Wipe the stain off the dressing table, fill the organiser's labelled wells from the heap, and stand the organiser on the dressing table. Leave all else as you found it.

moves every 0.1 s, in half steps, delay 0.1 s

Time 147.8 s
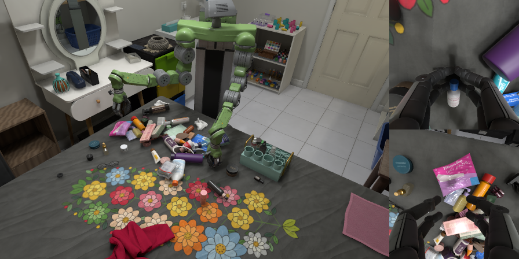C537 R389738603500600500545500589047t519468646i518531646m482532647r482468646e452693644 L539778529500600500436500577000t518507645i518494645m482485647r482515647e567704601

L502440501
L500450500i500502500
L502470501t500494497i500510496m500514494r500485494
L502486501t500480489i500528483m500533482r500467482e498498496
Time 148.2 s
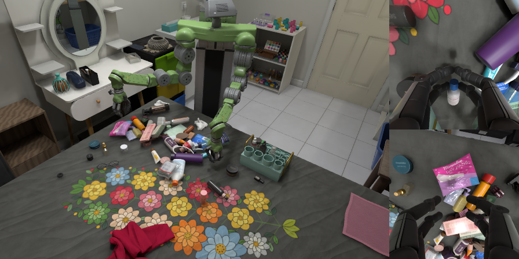C537 R389738604500600500545500589047t519468646i518531646m482532647r482468646e452693644 L539769529500600499436500577000t518507645i518493645m482485647r482515647e567700601

Lt500476485i500533476m500539476r500461475e498502496
L502498501t500484490i500524485m500530484r500469483
Lt500491495i500514492m500520491r500478490
Lt500499498i500505497m500511496r500488495
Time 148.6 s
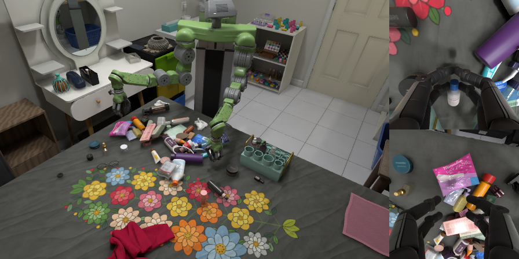C537 R389738603500600500545500589047t519468646i518531646m482532647r482468646e452694644 L539768529500600500436500577000t518506644i518496644m482487646r482514647e567700601

Lt500503500i500498501m500504499r500494498
Li500497501
Li500498501
Lt500493497i500510495m500516493r500483493
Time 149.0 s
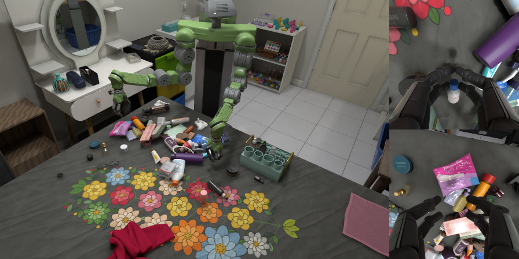C537 R389738603500600500545500589047t519468646i518531646m482532647r482468646e452694644 L539768529500600500436500577000t518509645i518493645m482485647r482515647e567700601

Lt500479489i500528481m500534480r500465480
Lt500470479i500540466m500547464r500452464
Lt500477484i500532475m500541473r500459472
L502496501502500501500t501484490i500524484m500533482r500467481
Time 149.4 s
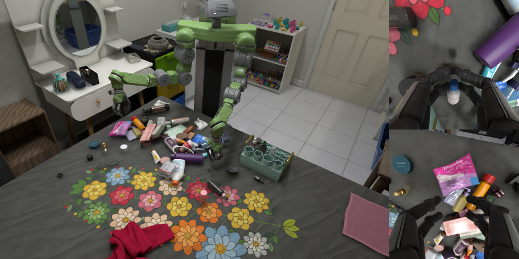C537 R389738604500600500545500589047t519468646i518531646m482532647r482468646e452694644 L539768529500600500436500577000t518505643i518496643m482487645r482513646e567700601

L512488502501500506500t501491495i500515491m500524489r500475488
L527474502501498511500t500498498i500506496m500515494r500484493
L553456502499498523500t500505501i500496502m500505499r500494498
L574440502499496533500t500505501i500495502r500495498
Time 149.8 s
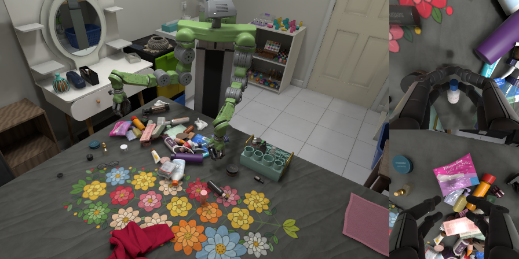C537 R389738603500600500545500589047t519468646i518531646m482532647r482468646e452694644 L542764529494600500436496577000t518507643i518495643m482486646r482514647e569700602

L590434502495494540500
L595430501491492542500t500489495i500514492m500522489r500478489e574500530
L598432501487490541500t500475486i500533477m500539475r500461475e569504536
L600434502482488540500t500470479i500540466m500548463r500452463e563504537
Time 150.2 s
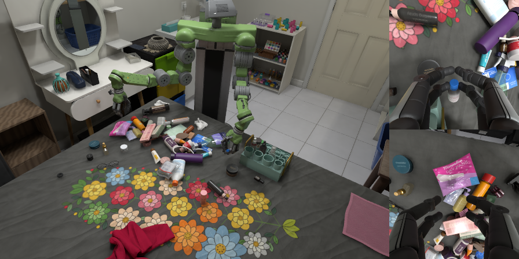C537 R389738604500600500545500589047t519468646i518531646m482532647r482468646e452694644 L560750529467594494436482574000t518507643i518495643m482486646r482514646e584699608

L600438502478484536500t500477485i500532475m500542471r500457471e556506542
L597442503475482534500t500484489i500525483m500535479r500464479e548510543
L598444504473480529500t500491494i500516490m500527486r500473486
L600446505470478527500t500497498i500507496m500518492r500481492
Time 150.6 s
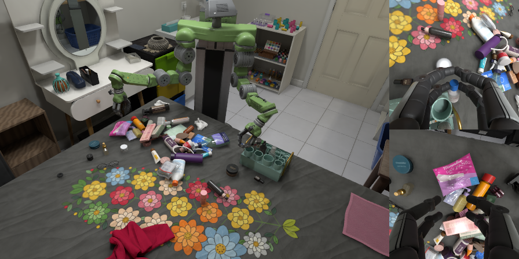C537 R389738604500600500545500589047t519468646i518531646m482532647r482468646e452694644 L583736528444578471432477569000t518506642i518496642m482487646r482514646e598701620

L603450508465476523500t500504501i500497501m500508497r500491497
L604454509465474520500t500506502i500493503m500505499r500495499
L608462512463470516500i500494503m500505499
L608468514463466513500t500497499i500503499m500512495r500488495
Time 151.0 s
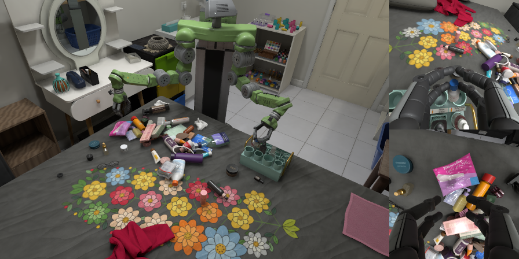C537 R389738604500600500545500589047t519468646i518531646m482532647r482468646e452694644 L602726529441561446424481562003t518511643i518492644m482485647r482515647e602704627

L610480518464464509500t500481491i500525485m500531483r500468483
L610490521464462506500t500470482i500540469m500545468r500454467
L607506524466462503500t500474483m500546467r500454466
L603522526469462500500t500481488i500528480m500539476r500461475
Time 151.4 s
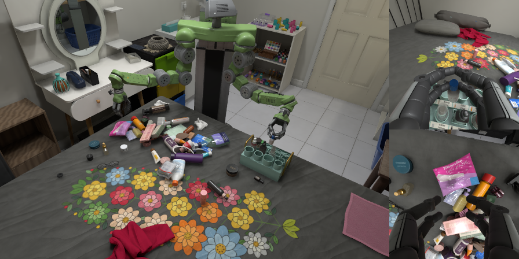C537 R389738604500600500545500589047t519468646i518531646m482532647r482468646e452694644 L628722532458537417410491542000t518505642i518496642m482487646r482513646e602712640

L596546528473462498500t500488492i500521487m500531483r500469482
L583566528477464496500t500494496i500512494m500523490r500477489
L566580524481472497500t500501500i500502499m500513495r500486495
L550590521487478497500t500507502i500493503m500505498r500495498
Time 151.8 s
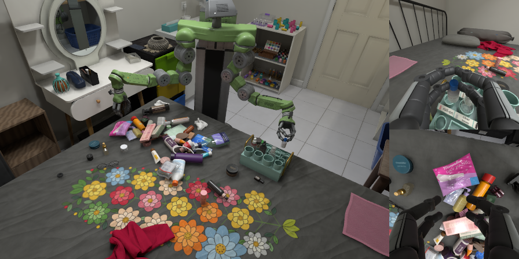C537 R389738604500600500545500589047t519468646i518531646m482532647r482468646e452694644 L645731537478523405402498522000t518506642i518496642m482486646r482513646e600718645

L534590515491484498500t500506502m500505498r500495498
L521580509496488499500m500506498
L510564506t500489495i500515492m500522490r500478489
L505546504t500475486i500534477m500539476r500461475
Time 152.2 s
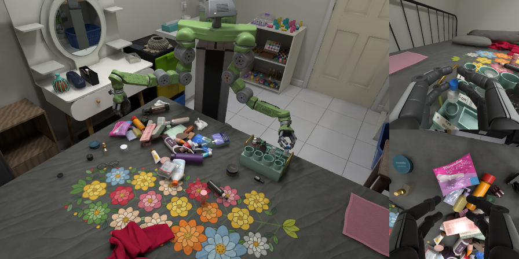C537 R389738603500600500545500589047t519468646i518531646m482532647r482468646e452694644 L651749539488518402401500512006t518512644i518490645m482485647r482515647e599725647

L502526501500498500500t500469479i500541466m500548463r500452463
L500508500t500477486i500531477m500543471r500458471
Lt500484490i500524484m500535479r500465479
Lt500491494i500516491m500527486r500473486
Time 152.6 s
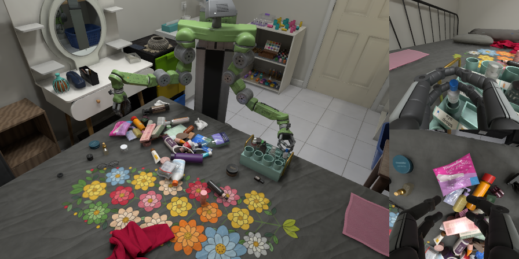C537 R389738603500600500545500589047t519468646i518531646m482532647r482468646e452694644 L652754539489518402401500511000t518505641i518496642m482486646r482513646e599727646

Lt500497498i500507497m500518492r500482492
Lt500504501i500497502m500509497r500492497
Lt500506503i500493504m500505499r500495499
Lt500505502
Lt500496499i500505498m500514495r500486495
